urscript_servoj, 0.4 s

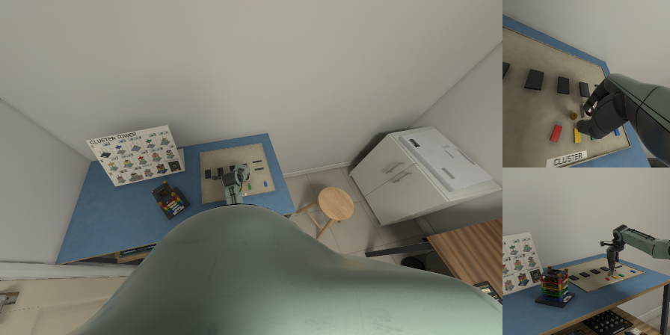R joints 0 -2 100 -19 -66 34, 565 -42 62, 0 1 -100, 86 -51 0, 14, tips 19 33 149, 20 80 151, 8 53 89, -14 49 80. Torso joints 826. Base. Camera 97 -15 941, 52 -11 -85, -20 -98 0
servoj([-0.0050, -0.0287, 1.7371, -0.3364, -1.1556, 0.5906])
rq_move(225)
set_thumb([0.019, 0.033, 0.149])
set_index([0.020, 0.080, 0.151])
set_middle([0.008, 0.053, 0.089])
set_ring([-0.014, 0.049, 0.080])
set_torso([0.826])
set_base([0.000, 0.000, 0.0000])

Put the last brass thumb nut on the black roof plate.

servoj([0.0012, -0.0308, 1.7303, -0.3406, -1.1385, 0.5827])
set_index([0.021, 0.079, 0.150])
set_middle([0.008, 0.053, 0.090])
set_ring([-0.014, 0.048, 0.079])
set_base([0.000, 0.000, 0.0007])
